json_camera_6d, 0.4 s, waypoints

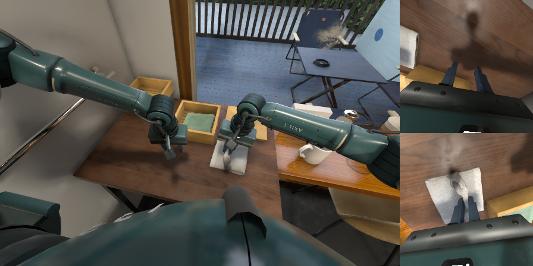R 103 60 589, -16 62 77, -95 -31 5, 10. L -93 55 570, 1 52 85, -100 -2 2, 40. Base. Head 11 49. Camera 534, 0 -66 -75
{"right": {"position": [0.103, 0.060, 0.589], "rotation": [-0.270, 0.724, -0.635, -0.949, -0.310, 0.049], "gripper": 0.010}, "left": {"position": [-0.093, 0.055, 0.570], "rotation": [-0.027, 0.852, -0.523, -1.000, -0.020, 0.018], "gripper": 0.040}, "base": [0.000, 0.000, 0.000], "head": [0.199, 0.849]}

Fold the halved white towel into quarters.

{"right": {"position": [0.087, 0.070, 0.607], "rotation": [-0.270, 0.726, -0.632, -0.949, -0.312, 0.047], "gripper": 0.033}, "left": {"position": [-0.092, 0.055, 0.569], "rotation": [-0.022, 0.852, -0.522, -1.000, -0.016, 0.016], "gripper": 0.040}, "base": [-0.001, 0.000, 0.000], "head": [0.201, 0.848]}
